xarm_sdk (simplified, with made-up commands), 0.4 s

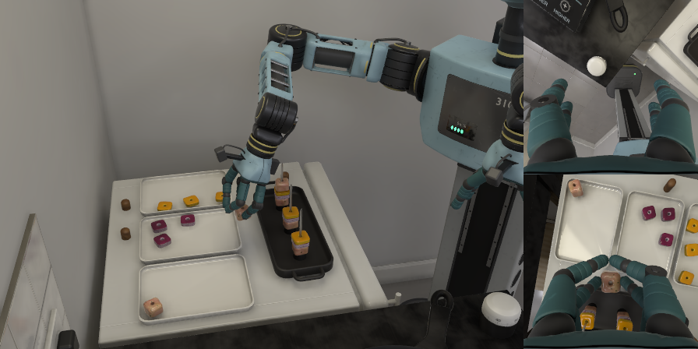R 556 -302 140, 39 -17 -91, -40 -92 0, 0, tips 19 -10 128, 19 6 126, -19 21 131, -19 -21 131. L 399 164 284, 0 0 -100, 0 -100 0, 112, tips 19 66 131, 19 -66 131, -19 -66 131, -19 66 131. Base. Camera 1164 384 837, -59 -59 -56, -70 71 -1
right.set_servo_cartesian([556.2, -302.5, 140.1, -179.8, -24.8, -23.7])
right.set_gripper_position(0)
right.move_thumb(18.6, -10.2, 127.7)
right.move_index(18.6, 5.8, 126.5)
right.move_middle(-18.6, 20.7, 130.7)
right.move_ring(-18.6, -20.8, 130.6)
left.set_servo_cartesian([398.5, 163.6, 283.7, -179.9, 0.2, 0.0])
left.set_gripper_position(850)
left.move_thumb(18.6, 66.1, 131.0)
left.move_index(18.6, -66.1, 131.1)
left.move_middle(-18.6, -66.1, 131.1)
left.move_ring(-18.6, 66.1, 131.0)
base.move(0.0, 0.0, 0.0)

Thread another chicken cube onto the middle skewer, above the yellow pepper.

right.set_servo_cartesian([445.5, -284.8, 189.8, -180.2, -24.4, -33.1])
right.move_thumb(18.6, -9.6, 127.2)
right.move_index(18.6, 5.7, 126.5)
right.move_middle(-18.6, 5.0, 125.0)
right.move_ring(-18.6, -5.1, 124.8)
left.set_servo_cartesian([398.6, 163.9, 283.7, -179.9, 0.1, 0.0])
base.move(0.1, 0.0, 0.0)
